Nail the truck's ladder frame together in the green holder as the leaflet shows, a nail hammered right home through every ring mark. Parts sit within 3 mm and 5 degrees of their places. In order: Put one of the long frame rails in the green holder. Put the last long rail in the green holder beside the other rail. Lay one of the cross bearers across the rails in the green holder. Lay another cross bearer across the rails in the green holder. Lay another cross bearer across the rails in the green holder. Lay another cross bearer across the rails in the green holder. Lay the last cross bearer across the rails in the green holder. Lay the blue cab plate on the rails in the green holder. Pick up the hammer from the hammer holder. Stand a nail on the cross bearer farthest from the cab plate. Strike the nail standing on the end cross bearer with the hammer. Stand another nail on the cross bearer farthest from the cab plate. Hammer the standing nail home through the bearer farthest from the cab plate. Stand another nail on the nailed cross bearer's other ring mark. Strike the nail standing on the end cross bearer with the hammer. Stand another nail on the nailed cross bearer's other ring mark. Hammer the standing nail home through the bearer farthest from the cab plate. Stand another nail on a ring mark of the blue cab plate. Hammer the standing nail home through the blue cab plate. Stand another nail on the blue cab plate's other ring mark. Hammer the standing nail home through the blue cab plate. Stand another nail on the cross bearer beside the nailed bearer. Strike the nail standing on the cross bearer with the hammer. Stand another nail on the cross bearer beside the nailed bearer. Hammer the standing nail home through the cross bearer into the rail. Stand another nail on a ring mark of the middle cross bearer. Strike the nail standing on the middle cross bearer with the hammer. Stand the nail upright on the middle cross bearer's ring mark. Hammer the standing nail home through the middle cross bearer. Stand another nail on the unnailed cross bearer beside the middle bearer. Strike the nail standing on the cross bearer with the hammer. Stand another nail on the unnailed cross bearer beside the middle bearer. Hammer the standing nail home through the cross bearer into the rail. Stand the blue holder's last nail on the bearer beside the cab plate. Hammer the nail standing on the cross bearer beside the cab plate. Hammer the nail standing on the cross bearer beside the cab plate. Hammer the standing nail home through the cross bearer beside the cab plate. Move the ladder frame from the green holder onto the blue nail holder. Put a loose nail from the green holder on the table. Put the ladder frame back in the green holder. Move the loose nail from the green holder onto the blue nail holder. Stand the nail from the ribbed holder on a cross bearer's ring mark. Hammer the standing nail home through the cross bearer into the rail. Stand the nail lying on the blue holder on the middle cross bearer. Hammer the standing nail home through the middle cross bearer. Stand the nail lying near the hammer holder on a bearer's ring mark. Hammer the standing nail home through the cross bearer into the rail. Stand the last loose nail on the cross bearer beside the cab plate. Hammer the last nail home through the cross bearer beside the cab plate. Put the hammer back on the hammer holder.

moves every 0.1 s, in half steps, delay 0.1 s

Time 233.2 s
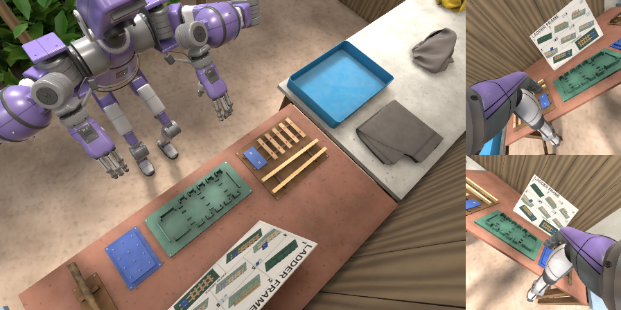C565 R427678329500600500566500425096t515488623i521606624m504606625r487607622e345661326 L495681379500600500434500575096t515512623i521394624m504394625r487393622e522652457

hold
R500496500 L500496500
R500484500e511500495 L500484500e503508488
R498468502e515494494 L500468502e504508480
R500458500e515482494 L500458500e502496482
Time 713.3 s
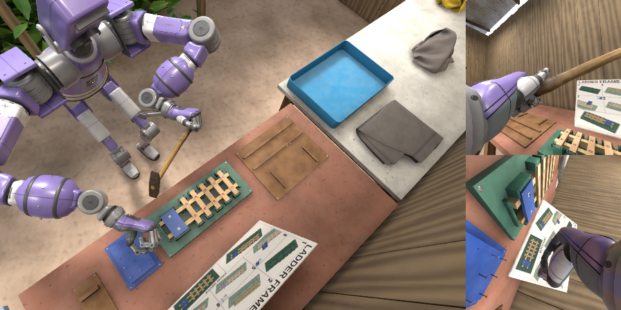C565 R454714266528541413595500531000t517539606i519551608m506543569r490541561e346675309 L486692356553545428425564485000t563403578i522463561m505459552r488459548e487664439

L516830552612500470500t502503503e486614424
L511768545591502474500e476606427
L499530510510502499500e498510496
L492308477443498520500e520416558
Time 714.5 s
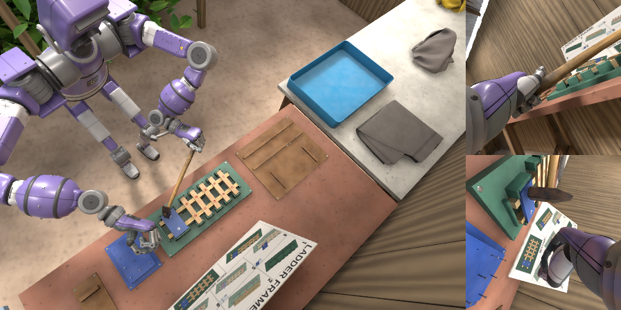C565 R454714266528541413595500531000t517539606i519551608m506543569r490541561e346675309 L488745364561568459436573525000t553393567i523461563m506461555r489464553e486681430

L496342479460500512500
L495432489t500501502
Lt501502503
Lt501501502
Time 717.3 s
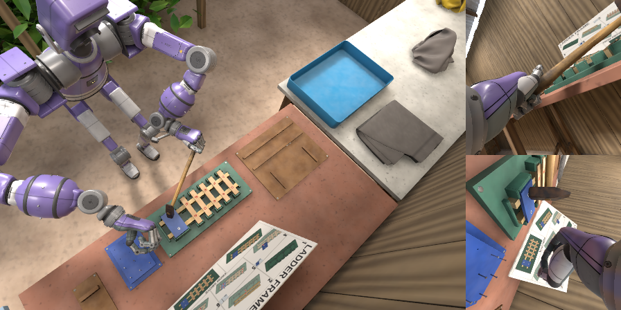C565 R454714266528541413595500531000t517539606i519551608m506543569r490541561e346676309 L488735364559566453433572517000t562400575i522462562m505459552r488460548e487675434

L485208452407500524500t499501502e502402555
L496440496481500504500t500501501e501478512
L509688531562500483500t501502501e500558466
L517820550608500472500e488610426
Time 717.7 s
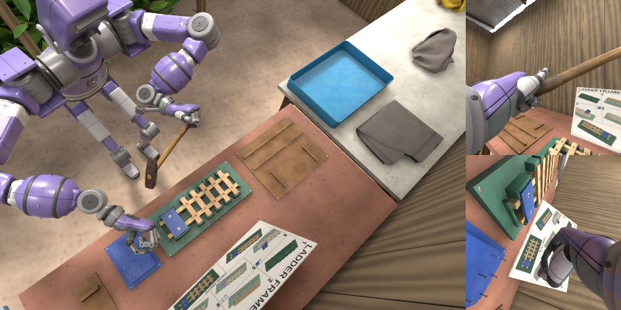C565 R453714266528541413595500531000t517539606i519551608m506543569r490541561e346675309 L486704358554553434427568494000t562402578i522462562m505459552r488459547e487669437

L513788548600502473500e474618423
L500548514517502494500e495518487
L492328481450500519500e516420552
L489196451411498526500e518382572
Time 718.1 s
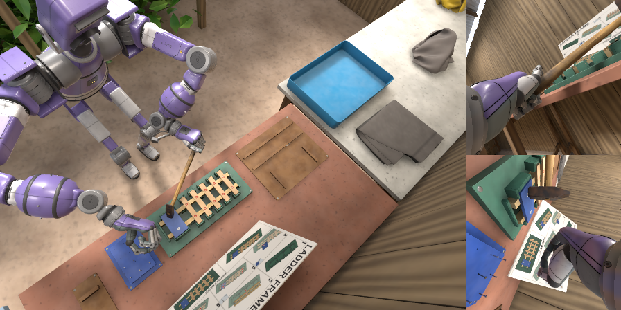C565 R454714266528541413595500531000t517539606i519551608m506543569r490541561e346676309 L488736364559565453433573517000t560399574i522462562m505459553r488460548e487675433

L483200450405500524500t500501502e502400555
L494434495479500506500e500474514
L508692533564500483500t502501502e500556466
L519818550608500470500e490608428
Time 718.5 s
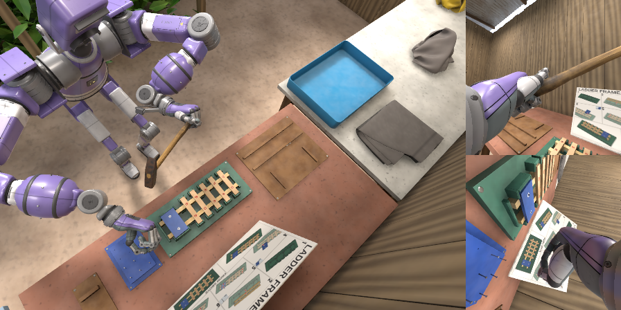C565 R453714266528541413595500531000t517539606i519551608m506543569r490541561e346675309 L486704358554553435427568494000t563402577i522462562m505459552r488459547e487669436

L513786548598502472500e474616423
L498552514519500496500e495524487
L490320479448500518500t505509510e518418554
L489200453411500526500e516382570
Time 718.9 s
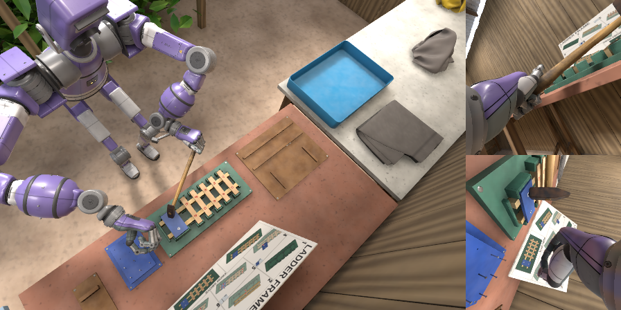C565 R454714266528541413595500531000t517539606i519551608m506543569r490541561e346676309 L488736364559566454433572517000t564400575i522462562m505459552r488460547e487675433

L485202452405500524500e502402555
L494436495479500506500t499501501e502482514
L509696531566500483500t502502501e500562466
Re498506500 L519822550610502470500e488608428
